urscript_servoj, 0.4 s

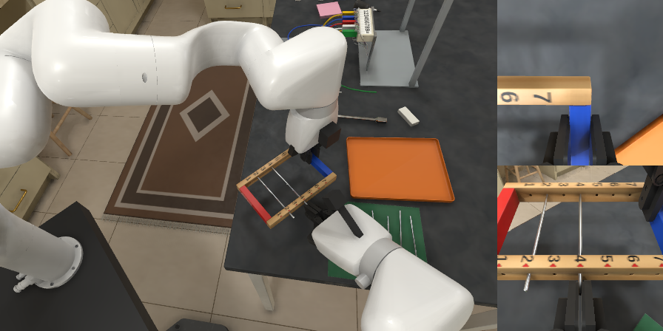R joints 129 -68 -106 122 2 18 -90, 569 -40 866, 7 90 -44, 100 -7 1, 2. L joints 29 42 -7 70 5 68 107, 660 65 889, 0 1 -100, 100 -7 0, 13. Camera 357 -184 1442, 27 48 -84, 76 -64 -12
servoj([2.2556, -1.1890, -1.8524, 2.1268, 0.0410, 0.3172, -1.5734]) # right
rq_move(250) # right
servoj([0.4992, 0.7284, -0.1255, 1.2264, 0.0821, 1.1938, 1.8713]) # left
rq_move(217) # left

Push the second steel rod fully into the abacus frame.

servoj([2.2885, -1.1906, -1.8552, 2.1149, 0.0415, 0.2996, -1.5632]) # right
rq_move(255) # right
servoj([0.4980, 0.7293, -0.1242, 1.2233, 0.0858, 1.1969, 1.8733]) # left
rq_move(255) # left
